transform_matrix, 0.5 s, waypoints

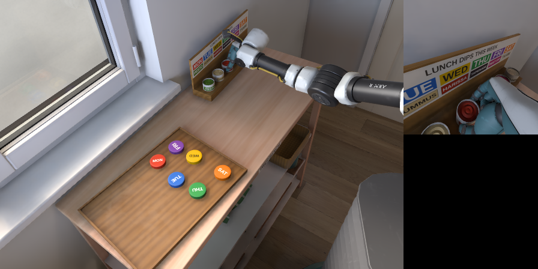R 545 -725 51, 45 3 -89, 8 -100 1, 26, tips 14 17 124, 15 72 125, 7 45 63, -10 43 56, -22 42 51. Base. Camera 403 375 848, 17 -66 -74, -98 -16 -8
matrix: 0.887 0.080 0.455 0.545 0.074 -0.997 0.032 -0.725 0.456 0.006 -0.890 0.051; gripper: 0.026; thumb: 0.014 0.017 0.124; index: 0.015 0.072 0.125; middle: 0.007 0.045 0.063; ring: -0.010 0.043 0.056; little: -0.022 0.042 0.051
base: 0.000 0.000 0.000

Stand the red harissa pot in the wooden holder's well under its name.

matrix: 0.887 0.080 0.455 0.545 0.074 -0.997 0.032 -0.725 0.457 0.006 -0.890 0.053; gripper: 0.037; thumb: 0.014 0.006 0.124; index: 0.015 0.084 0.126; middle: 0.007 0.045 0.065; ring: -0.010 0.042 0.057; little: -0.021 0.041 0.053
